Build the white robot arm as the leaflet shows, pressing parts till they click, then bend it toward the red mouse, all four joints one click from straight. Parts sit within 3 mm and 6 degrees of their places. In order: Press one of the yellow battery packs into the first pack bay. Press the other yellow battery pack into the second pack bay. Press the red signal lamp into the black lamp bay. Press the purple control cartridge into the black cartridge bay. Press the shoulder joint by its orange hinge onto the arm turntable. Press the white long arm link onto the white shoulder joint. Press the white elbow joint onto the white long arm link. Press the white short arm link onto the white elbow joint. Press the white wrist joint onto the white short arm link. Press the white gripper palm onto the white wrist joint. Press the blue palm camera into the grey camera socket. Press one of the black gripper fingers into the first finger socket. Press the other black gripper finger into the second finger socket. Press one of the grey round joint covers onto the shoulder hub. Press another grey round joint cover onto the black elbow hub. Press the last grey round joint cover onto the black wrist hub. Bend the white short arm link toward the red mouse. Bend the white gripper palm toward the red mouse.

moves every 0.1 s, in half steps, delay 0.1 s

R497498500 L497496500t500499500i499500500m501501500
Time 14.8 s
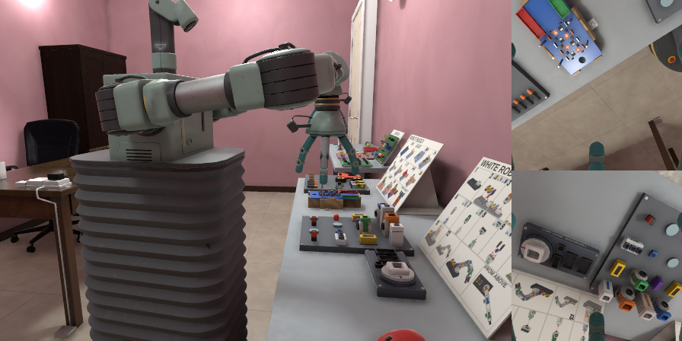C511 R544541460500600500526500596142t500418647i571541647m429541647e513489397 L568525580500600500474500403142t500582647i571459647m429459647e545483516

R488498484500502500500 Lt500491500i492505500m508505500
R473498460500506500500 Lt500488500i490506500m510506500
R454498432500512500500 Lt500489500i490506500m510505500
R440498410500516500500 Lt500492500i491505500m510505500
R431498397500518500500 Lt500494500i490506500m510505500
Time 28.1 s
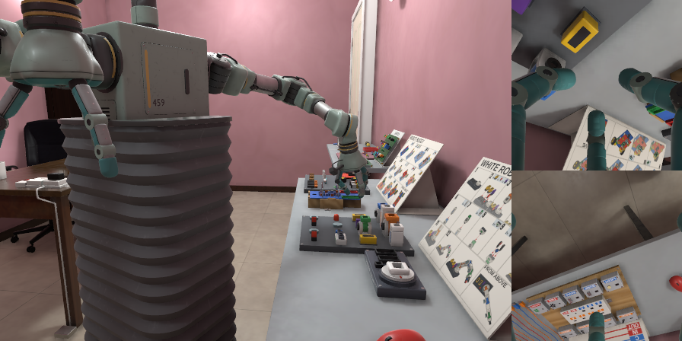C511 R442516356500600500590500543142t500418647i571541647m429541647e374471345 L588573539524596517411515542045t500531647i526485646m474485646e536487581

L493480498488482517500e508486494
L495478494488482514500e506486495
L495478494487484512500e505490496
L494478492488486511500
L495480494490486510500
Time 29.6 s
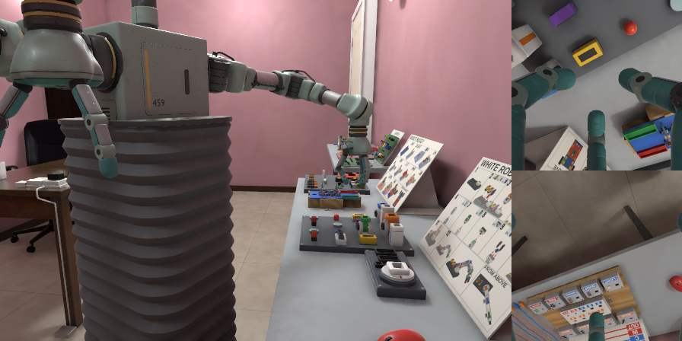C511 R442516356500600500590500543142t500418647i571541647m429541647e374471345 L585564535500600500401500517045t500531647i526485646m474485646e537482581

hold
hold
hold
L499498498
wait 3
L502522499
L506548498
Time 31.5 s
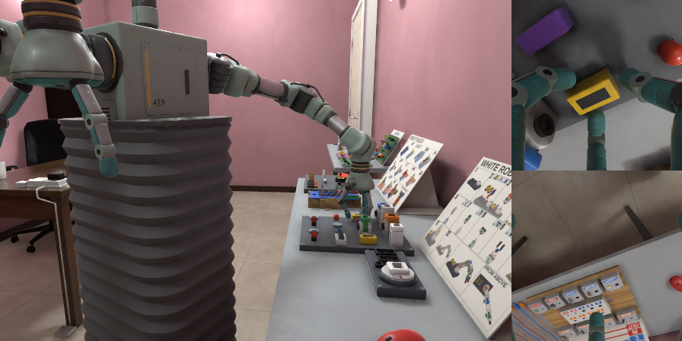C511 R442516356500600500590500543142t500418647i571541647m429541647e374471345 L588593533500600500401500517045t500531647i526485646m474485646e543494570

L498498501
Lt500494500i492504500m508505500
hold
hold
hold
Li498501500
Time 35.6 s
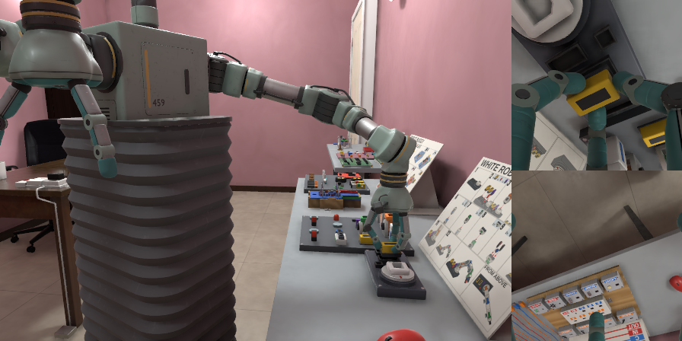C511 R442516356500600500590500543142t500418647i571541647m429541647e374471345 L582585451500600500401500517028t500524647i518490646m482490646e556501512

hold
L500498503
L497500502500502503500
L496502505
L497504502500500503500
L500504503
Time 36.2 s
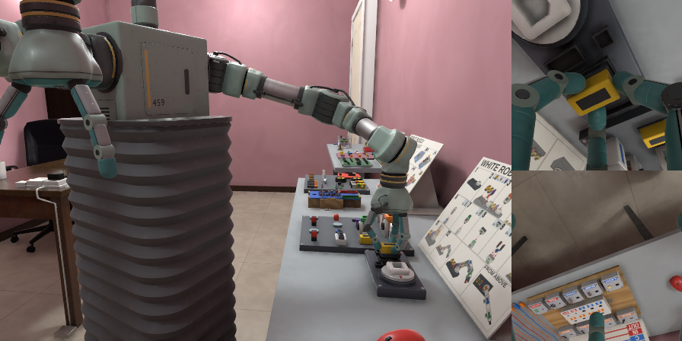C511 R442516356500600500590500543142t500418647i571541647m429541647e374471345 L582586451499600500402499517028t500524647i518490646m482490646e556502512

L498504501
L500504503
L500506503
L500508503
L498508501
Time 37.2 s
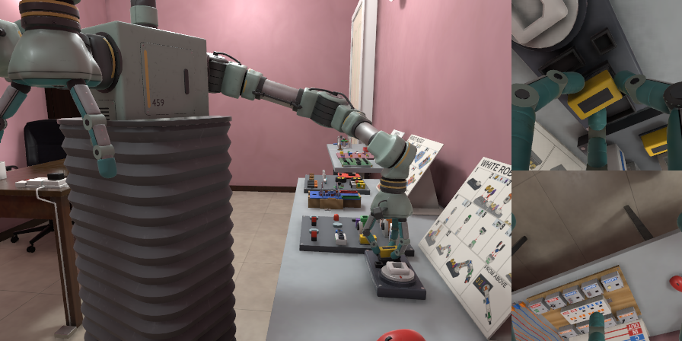C511 R442516356500600500590500543142t500418647i571541647m429541647e374471345 L582589452498600500401498517031t500526647i519488647m481489647e556504511

Lt500497499i494506497m506505497
Lt500489496i484514490m517513490
Lt500482492i475519482m525517482
L498498501t500479490i473516482m527515482
Li473513483
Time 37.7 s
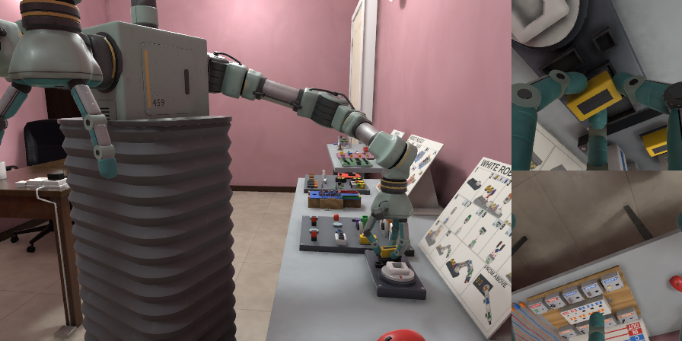C511 R442516356500600500590500543142t500418647i571541647m429541647e374471345 L582589452498600500401498517025t500523645i518493646m483492646e556504511

L497500502t500483493i472510484m527512483
L498504501t500485493i472510483
L498508501m528512482
L498512501
L500514503i471509483m529510483
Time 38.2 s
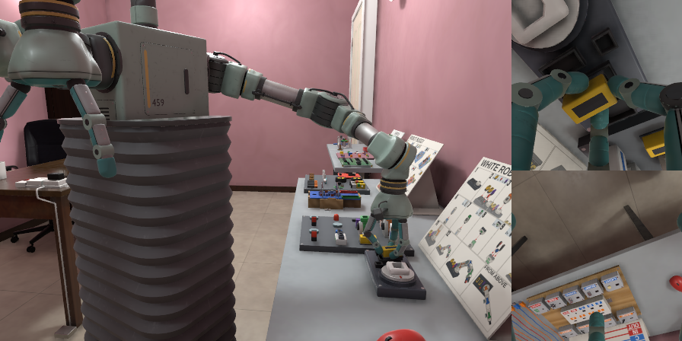C511 R442516356500600500590500543142t500418647i571541647m429541647e374471345 L582590451499600500401499517022t500519644i517493646m482493646e555504511

L500514503
L500514503t500487494i471508483m529508483
L500516503
L500518503
Lt500486493i474511484m527511484
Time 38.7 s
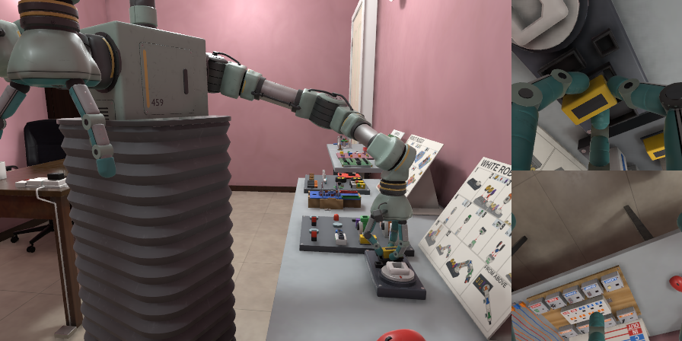C511 R442516356500600500590500543142t500418647i571541647m429541647e374471345 L582590451499600500401499517021t500519644i517494645m482494646e555505511

hold
hold
L497508502
L497500502
L497492502
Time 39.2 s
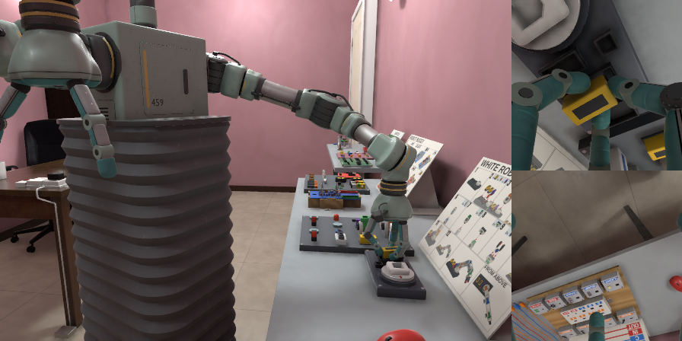C511 R442516356500600500590500543142t500418647i571541647m429541647e375471345 L582590451499600500401499517021t500519644i517494645m482494645e555505510

L497486502
hold
L497490502
hold
hold
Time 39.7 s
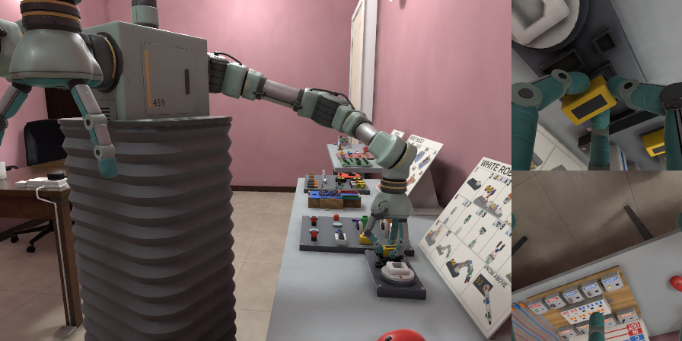C511 R442516356500600500590500543142t500418647i571541647m429541647e374471345 L582589451498600500401498517021t500518644i517494646m482494646e556504511

hold
L500496503
L500494503i474512484
hold
hold
hold
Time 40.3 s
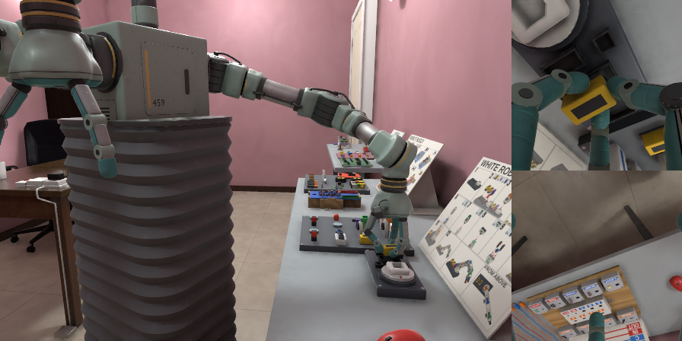C511 R442516356500600500590500543142t500418647i571541647m429541647e374471345 L582588451498600500401498517021t500518644i517494646m482494646e556504512

hold
hold
hold
L500498503
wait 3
L497492502498502504500
L495488504499502508500
L495488504500502513500t500487494i474512483m527511483
L492494503501502512500
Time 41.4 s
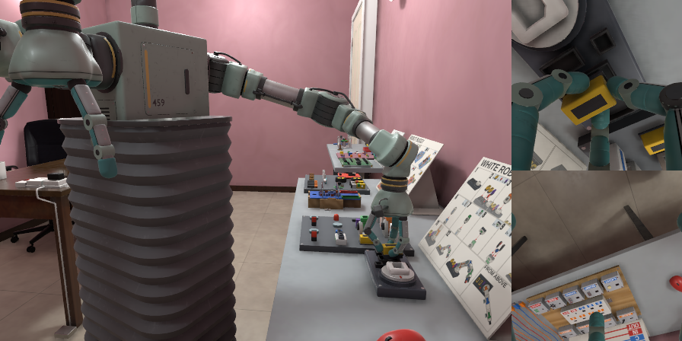C511 R442516356500600500590500543142t500418647i571541647m429541647e374471345 L582588452496600499402496518021t500518644i517494646m482494646e556504512

L494496502500502507500
hold
hold
hold
L500500503501500502500
L498502504
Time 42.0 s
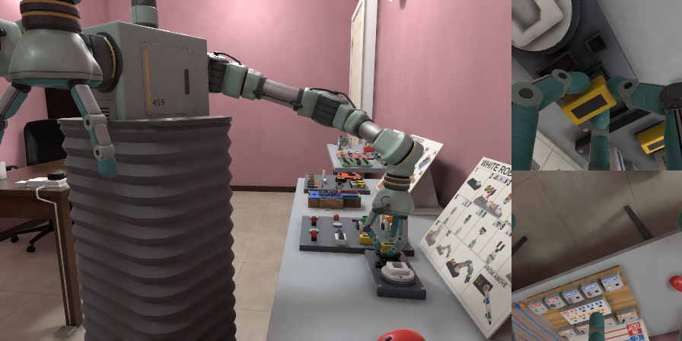C511 R442516356500600500590500543142t500418647i571541647m429541647e374471345 L581587452490600500402491519021t500518644i517494646m482494646e556504511

L497504502
L497502502
L498504501
L500504503
L500504503
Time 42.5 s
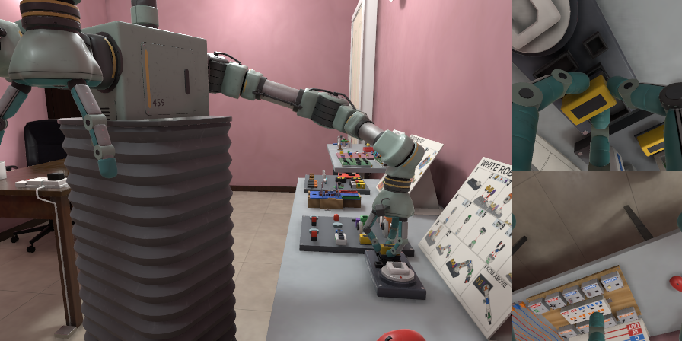C511 R442516356500600500590500543142t500418647i571541647m429541647e374471345 L581588452490599501402490519021t500518644i517494646m482494646e555504510

L500504503
L500506503
L500506503
L500504503
hold
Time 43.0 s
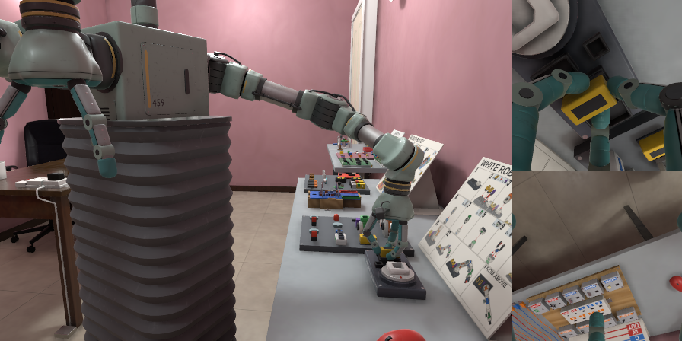C511 R442516356500600500590500543142t500418647i571541647m429541647e374471345 L581590452490599501402490519021t500518644i517494646m482494646e555506509

hold
L500504503
L500508503
L500512503
L500516503
L500518503
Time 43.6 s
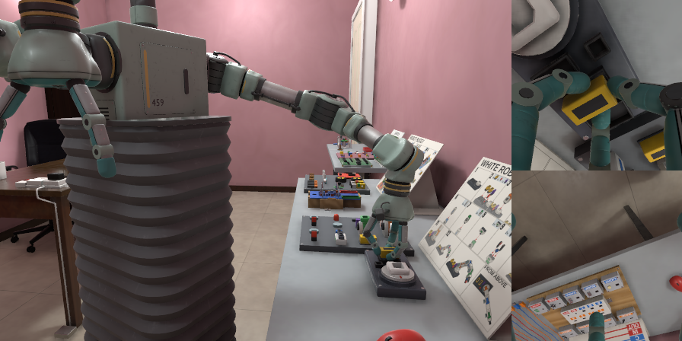C511 R442516356500600500590500543142t500418647i571541647m429541647e374471345 L581591452490599500402490519021t500519644i517494645m482495645e555506509

L498522504
L498522504
L498524504
L498526504t500485493i474510485m526509485
hold
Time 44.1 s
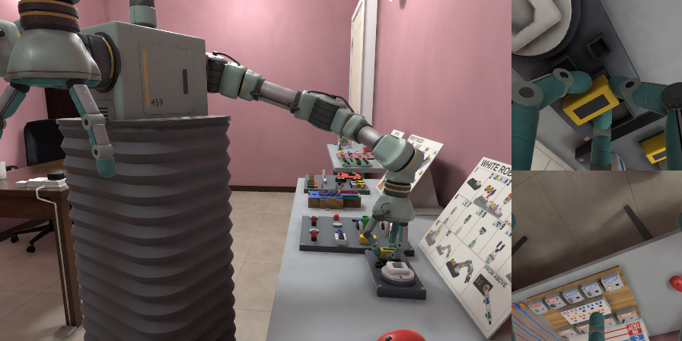C511 R442516356500600500590500543142t500418647i571541647m429541647e375471345 L581591452490600500402490519021t500520644i517496645m482497645e554507508

L495526504
hold
L495518504
L495510504
L496502505
L496496505
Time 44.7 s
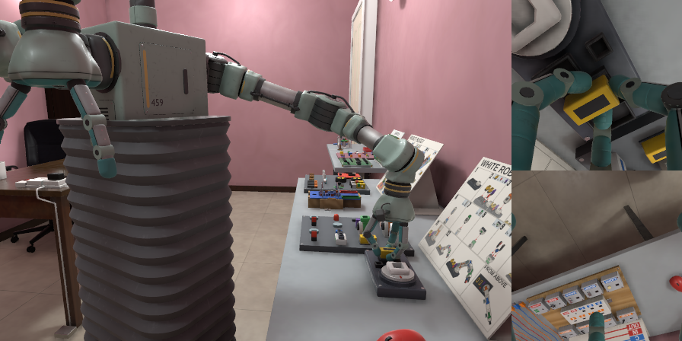C511 R442516356500600500590500543142t500418647i571541647m429541647e375471345 L581591452490600501402490519022t500520644i517496645m482497645e554507508

L495494504
hold
hold
hold
hold
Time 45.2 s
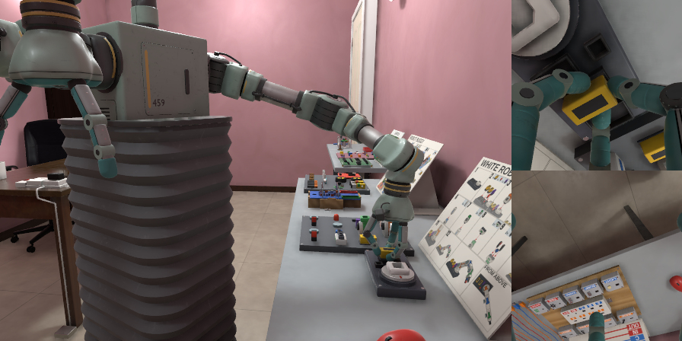C511 R442516356500600500590500543142t500418647i571541647m429541647e374471345 L581591452490599501402490519021t500519644i517494646m482495645e555506509

Li474512483m526511484
L500494503
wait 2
Lt500493497i486506493m514506493
Lt500499500i499500500m501500500
Lt500501500i501499500m499499500
Lt500502500i503499500m498498500
Lt500503500i503498500m497498500
Lt500508500i508494500m493494500
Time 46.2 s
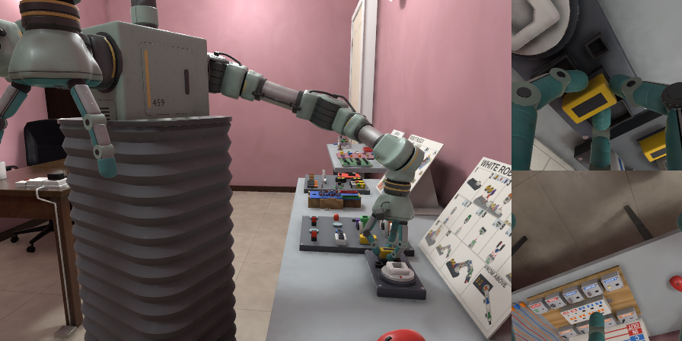C511 R442516356500600500590500543142t500418647i571541647m429541647e374471345 L581590452490599501402490519026t500522645i520493646m480494646e555506509

Lt500509501i507493500m494493500
Lt500505501m496494500
Li502496501m498496501
Lt500500501m499497501
L497482510t500501501e505486504
L497454520499500498500
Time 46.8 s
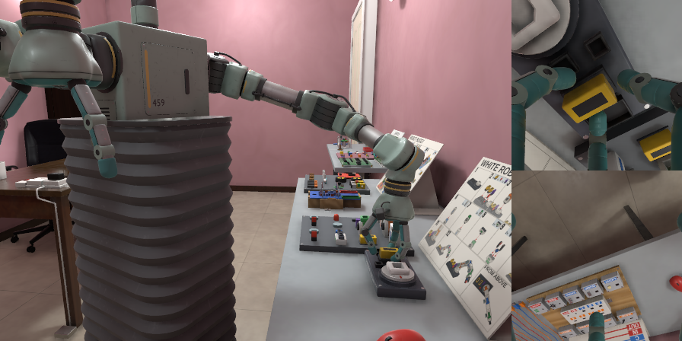C511 R442516356500600500590500543142t500418647i571541647m429541647e374471345 L581590452490599501402490519044t500529646i527485647m474486647e555506509

L497436547499500496500
L494440582500498493500
L494460612500498490500
L492480626500498490500
L493500618498498491500
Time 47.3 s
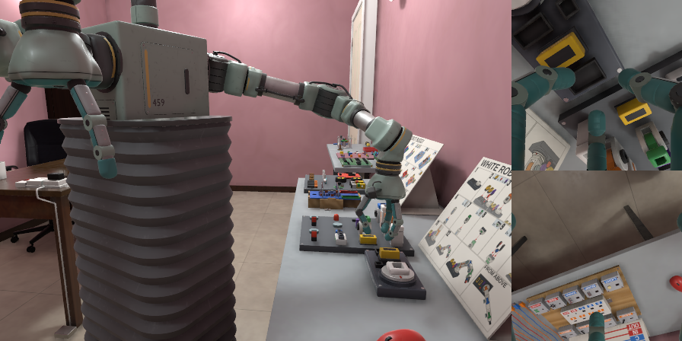C511 R442516356500600500590500543142t500418647i571541647m429541647e374471345 L580580465494600500402495518045t500530647i527485647m474485647e558497526

L495520596500498493500
L495526564
L496516531
hold
hold
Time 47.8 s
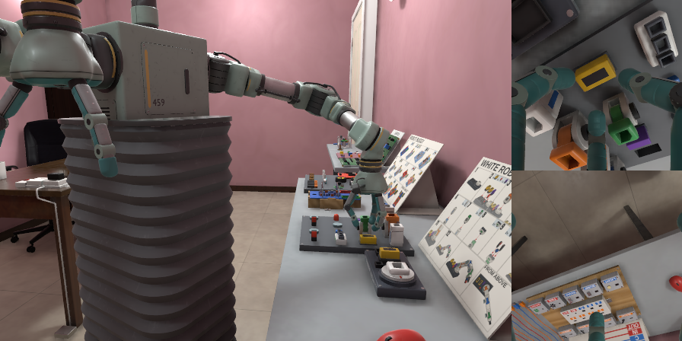C511 R442516356500600500590500543142t500418647i571541647m429541647e374471345 L580583485500600500401500517045t500530647i527485647m474485647e554497545

L498498501
L498502501
L498520501
L498538501499500498500
L498548501
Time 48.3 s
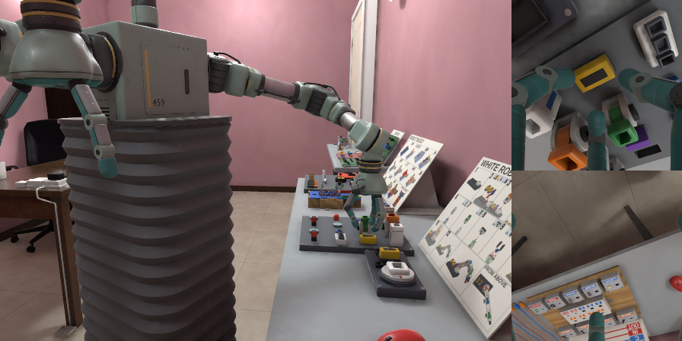C511 R442516356500600500590500543142t500418647i571541647m429541647e374471345 L580584485499600500401499517045t500530647i527485647m474485647e554497544

L500542503
L500526503
hold
hold
hold
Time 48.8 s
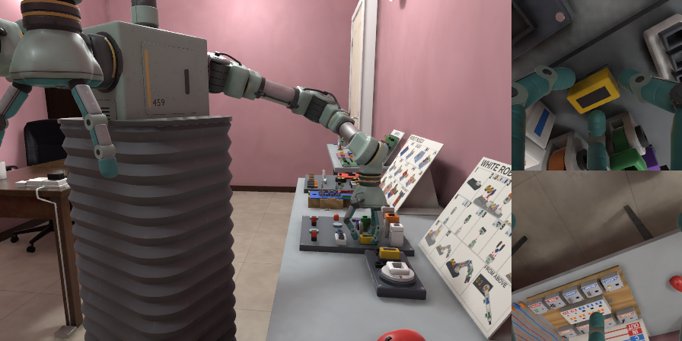C511 R442516356500600500590500543142t500418647i571541647m429541647e374471345 L580593485500600500401500517045t500530647i527485647m474485647e553502543

Lt500494500i491505500m508505500
Lm510506500
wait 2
Li498501499m503501499
Li497501499m505502499
Lt500498500i496501498m506502498
Li495501497m507503497
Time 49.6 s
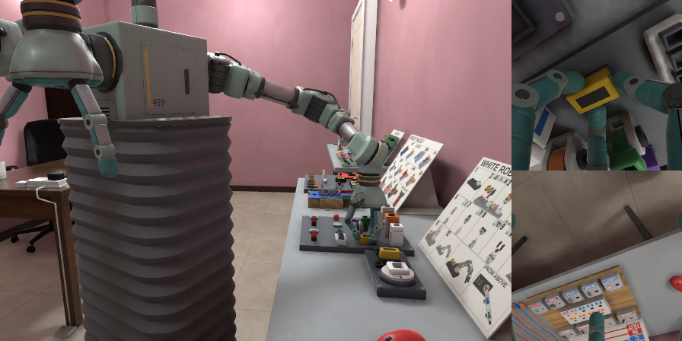C511 R442516356500600500590500543142t500418647i571541647m429541647e374471345 L580593485500600500401500517029t500525647i519489647m482490647e553502543

Li494501496m508503496
Lt500498499i493501497m508503496
hold
hold
hold
L500486500
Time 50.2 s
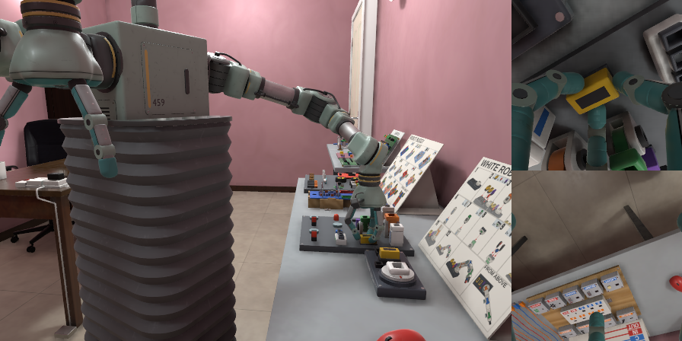C511 R442516356500600500590500543142t500418647i571541647m429541647e374471345 L580593485500600500401500517028t500525647i519489646m483490646e553502543

L498474501
L498458501
L499450496
L505450466
L513456433
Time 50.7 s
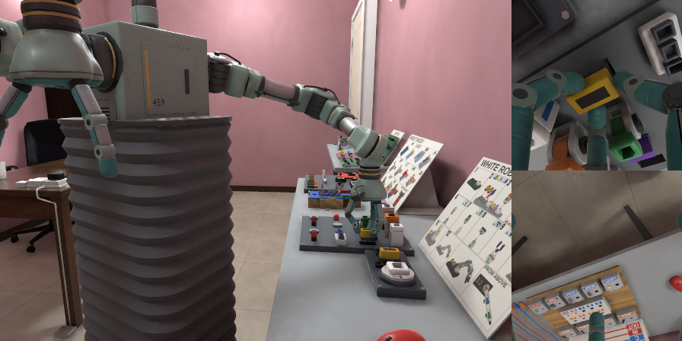C511 R442516356500600500590500543142t500418647i571541647m429541647e374471345 L580586484500600500401500517028t500525647i519489646m483490646e554499544

L517474405
L519492398
L513512418
L508520447
L502518479
